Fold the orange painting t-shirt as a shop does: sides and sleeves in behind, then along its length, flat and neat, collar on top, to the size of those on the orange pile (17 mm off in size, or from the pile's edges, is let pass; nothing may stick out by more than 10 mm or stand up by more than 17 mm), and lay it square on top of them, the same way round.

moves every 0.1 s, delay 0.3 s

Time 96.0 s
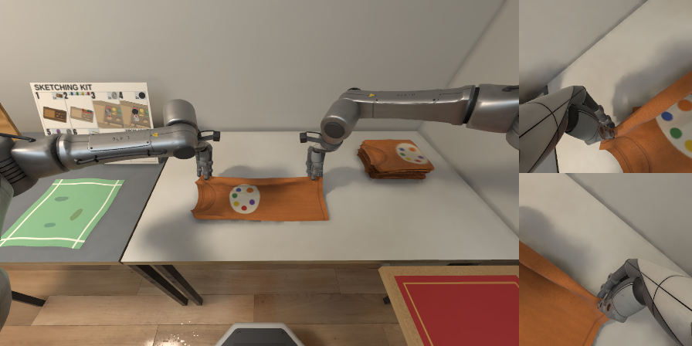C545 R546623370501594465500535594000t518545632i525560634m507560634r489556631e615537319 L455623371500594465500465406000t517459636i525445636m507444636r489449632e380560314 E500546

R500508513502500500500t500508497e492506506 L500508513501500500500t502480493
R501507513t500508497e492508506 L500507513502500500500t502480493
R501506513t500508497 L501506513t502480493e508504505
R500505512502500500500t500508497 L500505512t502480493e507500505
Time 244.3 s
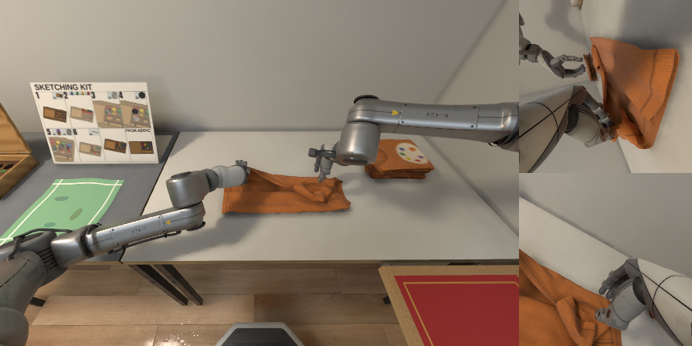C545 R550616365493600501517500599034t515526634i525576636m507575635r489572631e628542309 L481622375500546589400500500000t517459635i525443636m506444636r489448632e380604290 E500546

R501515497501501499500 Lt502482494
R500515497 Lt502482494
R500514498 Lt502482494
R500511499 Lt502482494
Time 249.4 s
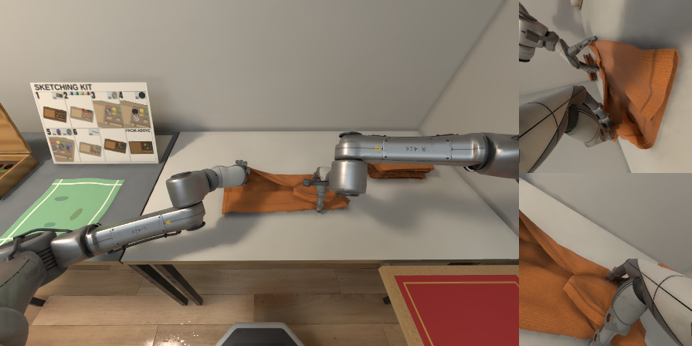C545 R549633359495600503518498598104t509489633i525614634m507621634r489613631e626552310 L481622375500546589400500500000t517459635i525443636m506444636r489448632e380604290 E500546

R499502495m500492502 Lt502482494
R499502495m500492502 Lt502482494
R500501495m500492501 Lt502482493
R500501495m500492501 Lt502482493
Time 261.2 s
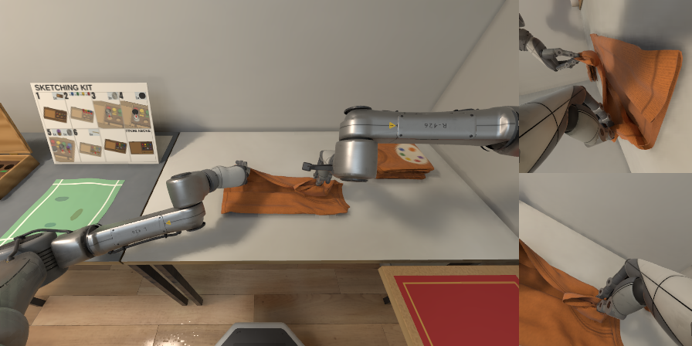C545 R547613357496600509520492598000t517541635i526552635m506554637r489551631e626542310 L481622375500546589400500500000t517459635i525443636m506444636r489448632e380605290 E500546

Rt502517494 Lt502482493
R500499499t502517494 L500499499499500500500t502482494
R500497501500501499500t502517494 L500498500t502482494
R500494504t502517494 L500497501498500500500t502482494
R501489507499500500500t502517494 L500495502496500500500t502482494
R502485511497500501500t502517494 L500493503495500500500t502482494
R502481516496500501500t502517494 L500492505494500500500t502482494
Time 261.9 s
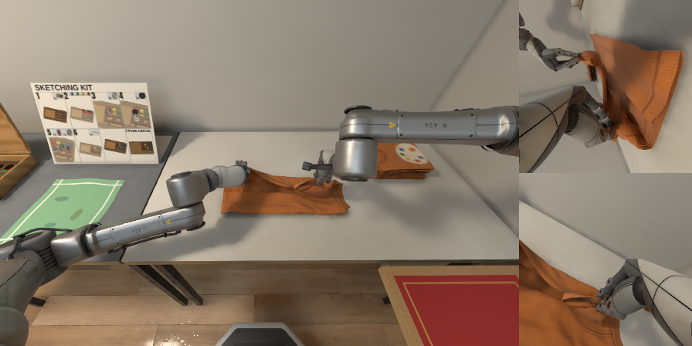C545 R547613358497600509521492597000t517541635i526552635m506554637r489551631e626541311 L481622375500548588400500500000t517459635i525443636m506444636r489448632e380603291 E500546

R502480520495499501500t502517494 L500492507493500500500t502482494
R503481523495499501500t502517494 L501493508492500500500t502482494
R503484526495499502500t502517494 L501493508492500500500t502482494
R503490527494499502500t502517494 L501494509492500500500t502482494
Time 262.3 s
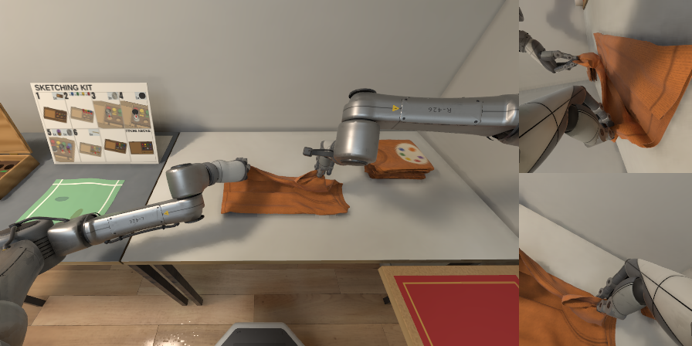C545 R547606364496600504520497598000t517541635i526552635m506554637r489551631e626537310 L481619377500554584400500500000t517459635i525443636m506444636r489448632e379596297 E500546

R503495527494499501500t502517494 L500496509491500500500t502482494
R503498528495499501500t502517494 L501498509491500500500t502482494
R503498529495499501500t502517494 L501498510491500500500t502482494
R503499529494499502500t502517494 L500498510491500500500t502482494
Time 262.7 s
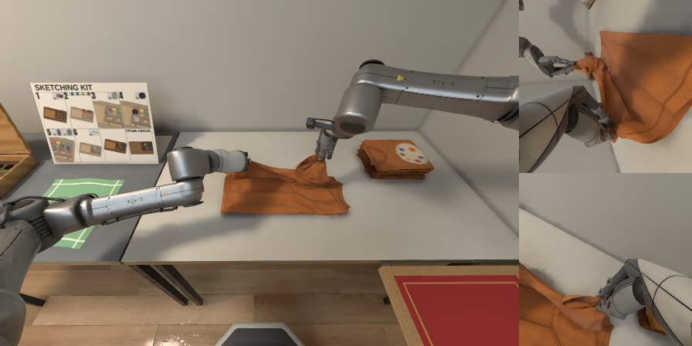C545 R549601373494600496519505598000t517541635i526552635m506554637r489551631e624535311 L481618380500563578400500500000t517459635i525443636m506444636r489448632e380589302 E500546

R502499529495499502500t502517494 L500498510491500500500t502482493
R502500528495499501500t502517494 L501498510491500500500t502482493
R502502527495499501500t502517494 L501499510492500500500t502482494
R502507527495499501500t502517494 L501501509492500500500t502482494
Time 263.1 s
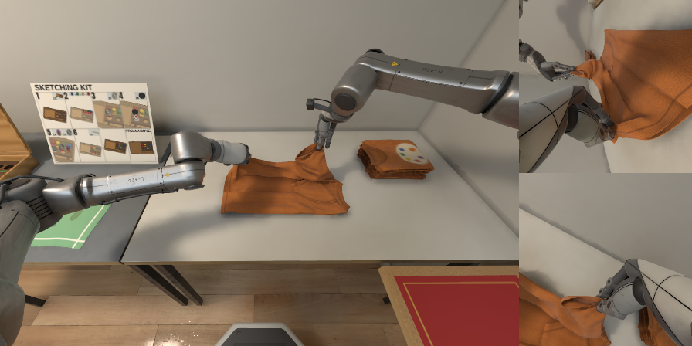C545 R550601387492598484517517597000t517541635i526552635m506554637r489551631e618538317 L481618385500574567400500500000t517459635i525443636m506444636r489449632e381578310 E500546

R502512527495500501500t502517494 L500502509491500500500t502482494
R502515525495500501500t502517494 L500503509492500500500t502482494
R502516521496499500500t502517494 L501503508493500500500t502482494
R501514517498499500500t502517494 L501503505494500500500t502482494
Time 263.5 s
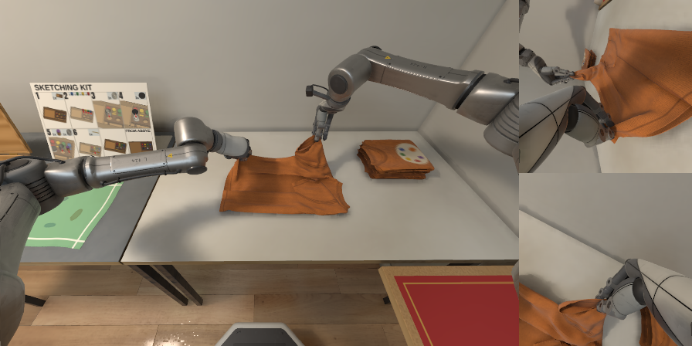C545 R551603400491596475515526595000t517541635i526552635m506554637r489551631e609542323 L482619389500582557400500500000t517459635i525443636m506444636r489449632e385570315 E500546

R500510512498500500500t502517494 L501501503496500500500t502482494
R501507507t502517494 L500501502497500500500t502482494
R500504504500500500500t502517494 L500500501t502482494
Rt502517494 Lt502482494
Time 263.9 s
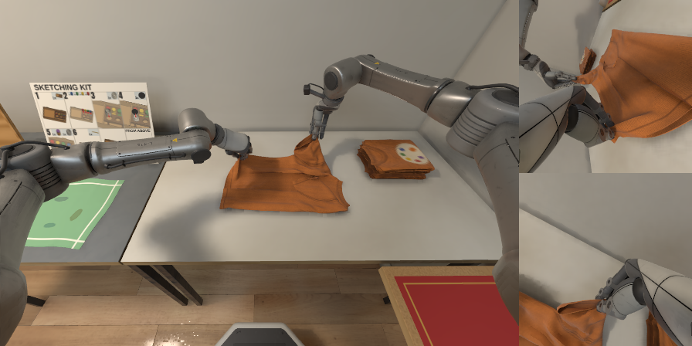C545 R551610408490594468513533593000t517542635i526552635m506554637r489551631e600547328 L482621392500588548400500500000t517459635i525443636m506444636r489449632e388567318 E500546

Rt502517494 Lt502482494
Rt502517494 Lt502482494
Rt502517494 Lt502482494
Rt502517494 Lt502482494
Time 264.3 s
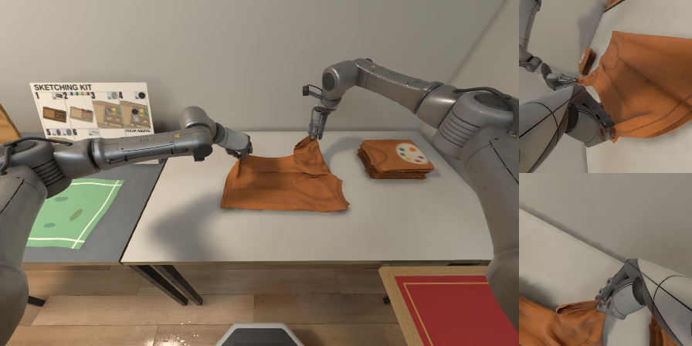C545 R551611410490594467513534593000t517542635i526552635m506554637r489551631e599548329 L482622393500589546400500500000t517459635i525443636m506444636r489449632e388566318 E500546

Rt502517494 Lt502482493
Rt502517494 Lt502482493
Rt502517494 Lt502482494
Rt502517494 Lt502482494
Rt502517494 Lt502482494
R500499499t502517494 Lt502482494
R500499500t502517494 Lt502482494
R500500502499500500500t502517494 Lt502482494
R500501505498500500500t502517494 Lt502482494
R500502508498500500500t502517494 Lt502482494
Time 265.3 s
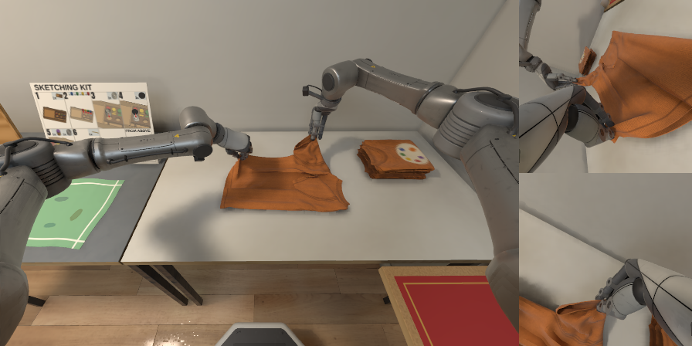C545 R551611411490594467513534593000t517542635i526552635m506554637r489551631e599548329 L482622393500588547400500500000t517459635i525443636m506444636r489449632e388566318 E500546

R500503509498500500500t502517494 Lt502482494
R501503509498500500500t502517494 Lt502482494
R501503509498500501500t502517494 Lt502482494
R501503508498500501500t502517494 Lt502482494
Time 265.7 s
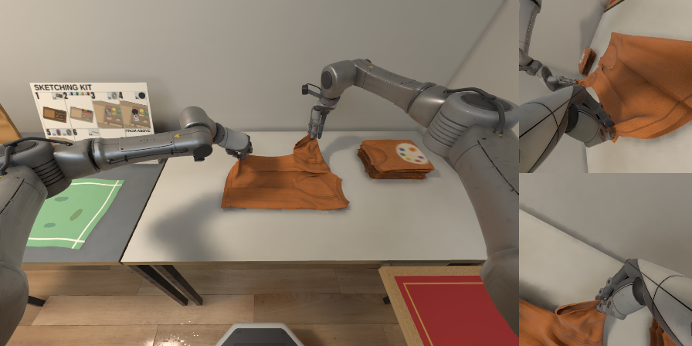C545 R551613414490593464513537592000t517542635i526552635m506554637r489551631e593549331 L482622393500588547400500500000t517459635i525443636m506444636r489449632e388566318 E500546

R500503508498500500500t502517494 Lt502482494
R500502506t502517494 Lt502482494
R500500503499500500500t502517494 Lt502482494
R501499501t502517494 Lt502482493
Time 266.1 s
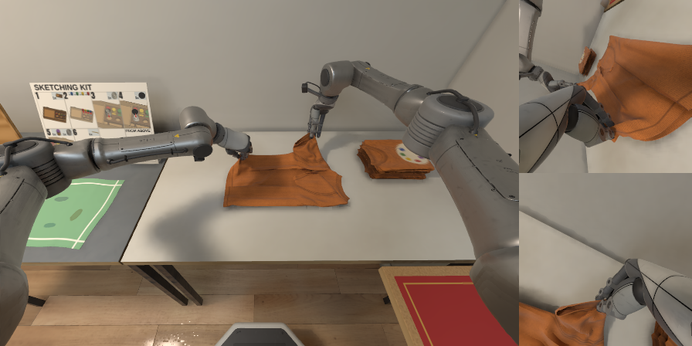C545 R552615418489591460513541590000t517542635i526552635m506554637r489551631e585551334 L482622393500588547400500500000t517459635i525443636m506444636r489449632e388566318 E500546

Rt502517494 Lt502482493
Rt502517494 Lt502482494
R500499498t502517494 Lt502482494
Rt502517494 Lt502482494
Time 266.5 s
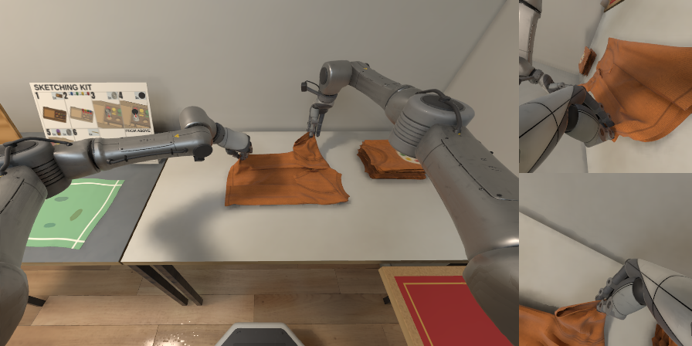C545 R552615420489590459513543590000t517542635i526552635m506554637r489551631e581552335 L482622393500588547400500500000t517459635i525443636m506444636r489449632e388566318 E500546

Rt502517494 Lt502482494
Rt502517494 Lt502482494
Rt502517494 Lt502482494
R501499497t502517494 Lt502482494
Rt502517494 Lt502482494
Rt502517494 Lt502482494
Rt502517494 Lt502482494
Rt502517494 Lt502482494
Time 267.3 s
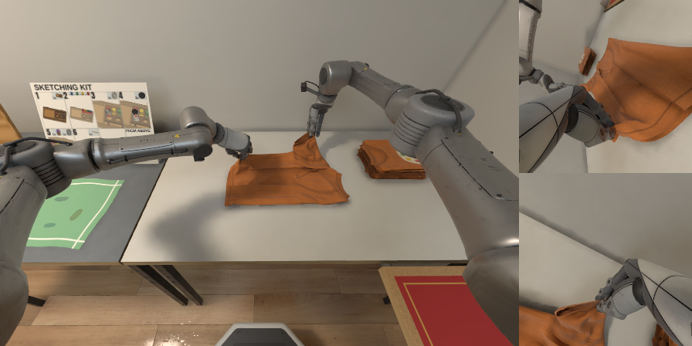C545 R552615419489591459513542590000t517542635i526552635m506554637r489551631e582552334 L482622393500588547400500500000t517459635i525443636m506444636r489449632e388566318 E500546

R499497497t502517494 Lt502482494
R500495495501499500500t502517494 L500498499501500500500t502482494
R500493493502499500500t502517494 L500498499502500500500t502482494
R500490490503500500500t502517494 L500497499503500500500t502482493
R500486486504501500500t502517494 L500496499504500500500t502482493
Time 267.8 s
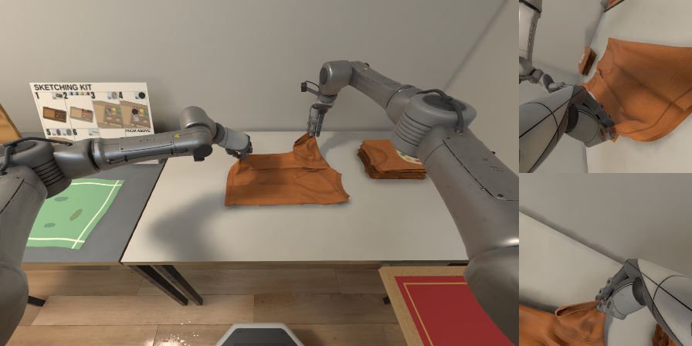C545 R552614419489591459512542590000t517542635i526552635m506554637r489551631e583551334 L482621393500588547400500500000t517459635i525443636m506444636r489449632e388566318 E500546

R500484483505501499500t502517494 L500496499506500500500t502482494
R500483480506500499500t502517494 L500497498507500500500t502482494
R499482478507500499500t502517494 L500497498507500500500t502482494
R500484476507500500500t502517494 L500496498507500500500t502482494
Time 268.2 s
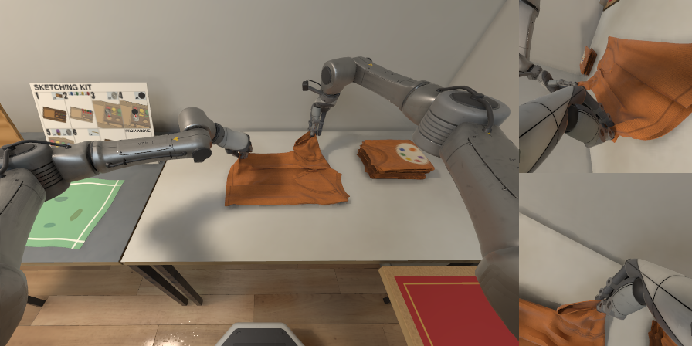C545 R552610415490593464513537592000t517542635i526552635m506554637r489551631e591549332 L482620393500586551400500500000t517459635i525443636m506444636r489449632e387567317 E500546

R500487475507500500500t502517494 L500496497507500500500t502482494
R500489474506500499500t502517494 L500496496507500500500t502482494
R500489473506501499500t502517494 L500497495508500500500t502482494
R499491473507501499500t502517494 L500497494508500500500t502482494
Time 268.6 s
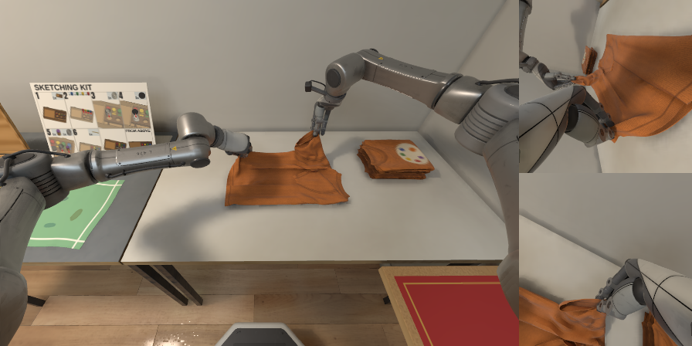C545 R552604406491597476514526596000t517542635i526552635m506554637r489551631e605543326 L482619393500580560400500500000t517459635i525443636m506444636r489449632e386571315 E500546

R499493473507500499500t502517494 L500498493507500500500t502482494
R500495473506500499500t502517494 L500499492507500500500t502482494
R500499474506500499500t502517494 L500500492508500500500t502482494
R500503474507500499500t502517494 L500501493508500500500t502482494
